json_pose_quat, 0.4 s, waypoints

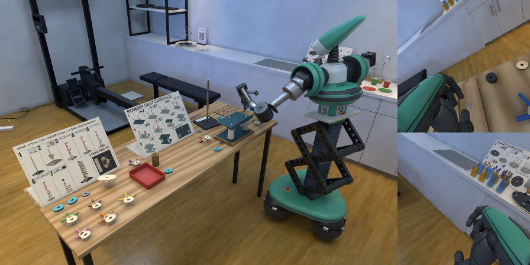R 547 -363 169, 27 22 -94, 64 -77 1, 34, tips 16 13 110, 15 80 110, 6 44 74, -10 40 66, -21 39 60. L 468 280 72, -1 0 -100, -55 84 0, 12, tips 17 -28 106, 17 -66 108, 6 -43 75, -10 -40 66, -21 -39 60. Base. Camera -1009 1512 940, 76 -43 -49, -49 -87 1
{"right": {"position": [0.547, -0.363, 0.169], "rotation": [0.057, -0.926, -0.334, -0.166], "gripper": 0.034, "thumb": [0.016, 0.013, 0.110], "index": [0.015, 0.080, 0.110], "middle": [0.006, 0.044, 0.074], "ring": [-0.010, 0.040, 0.066], "little": [-0.021, 0.039, 0.060]}, "left": {"position": [0.468, 0.280, 0.072], "rotation": [0.007, 0.285, -0.958, 0.000], "gripper": 0.012, "thumb": [0.017, -0.028, 0.106], "index": [0.017, -0.066, 0.108], "middle": [0.006, -0.043, 0.075], "ring": [-0.010, -0.040, 0.066], "little": [-0.021, -0.039, 0.060]}, "base": [0.000, 0.000, 0.000]}

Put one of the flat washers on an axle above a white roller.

{"right": {"position": [0.546, -0.363, 0.169], "middle": [0.006, 0.044, 0.075], "ring": [-0.010, 0.040, 0.065], "little": [-0.021, 0.039, 0.059]}, "left": {"position": [0.487, 0.271, 0.015], "rotation": [0.001, 0.299, -0.954, 0.000], "index": [0.017, -0.067, 0.107], "little": [-0.021, -0.039, 0.059]}}
